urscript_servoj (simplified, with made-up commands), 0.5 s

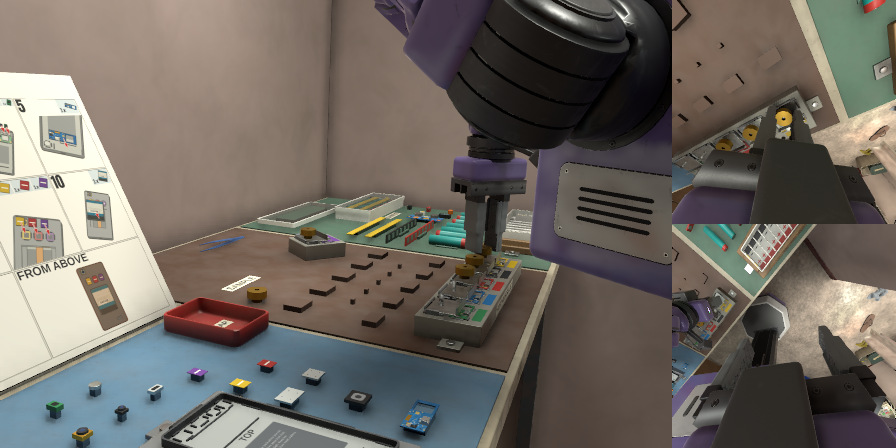R joints 151 68 69 122 2 -139 110, 338 -258 308, 0 0 -100, 0 -100 0, 94. L joints 124 7 58 109 -43 -67 96, 376 -28 50, 0 0 -100, -11 -99 0, 23. Torso joints 686. Base. Camera -241 587 252, 84 -50 -21, -50 -86 3
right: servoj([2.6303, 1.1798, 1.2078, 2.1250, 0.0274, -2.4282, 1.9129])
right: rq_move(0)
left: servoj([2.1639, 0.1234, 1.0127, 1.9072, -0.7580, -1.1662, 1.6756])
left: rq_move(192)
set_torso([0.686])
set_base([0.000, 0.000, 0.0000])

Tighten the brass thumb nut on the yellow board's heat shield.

right: servoj([2.6289, 1.1814, 1.2084, 2.1273, 0.0248, -2.4263, 1.9122])
left: servoj([2.0758, 0.1699, 1.0827, 1.9051, -0.8231, -1.2629, 1.3433])
left: rq_move(222)
set_base([0.000, 0.000, -0.0001])
